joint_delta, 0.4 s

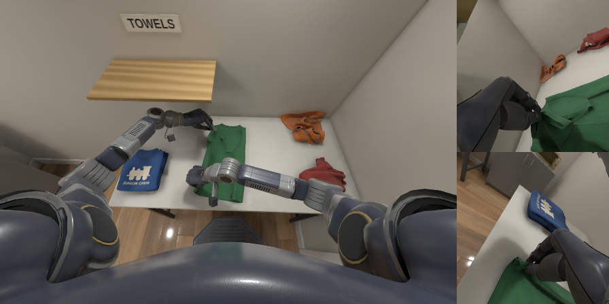R joints 24 32 -96 93 38 -45 -9, 309 140 40, 2 14 -99, 18 97 14, 0, tips 14 41 125, 18 54 126, 2 49 126, -12 47 122, -27 49 109. L joints 42 54 -82 56 130 -56 -94, 570 89 115, 15 -52 -84, -23 81 -54, 0, tips 15 -40 125, 21 -52 126, 4 -47 126, -12 -47 122, -28 -49 109. Torso joints 630. Base. Head 0 60. Camera 101 1 695, 50 0 -87, 0 -100 0

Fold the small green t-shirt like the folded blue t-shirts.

R628502403540538558444501t504530487i501482493m503491495l500500500 L436519468488482540529500t506455473i498526487m502512492r500500500l500500500 E500499
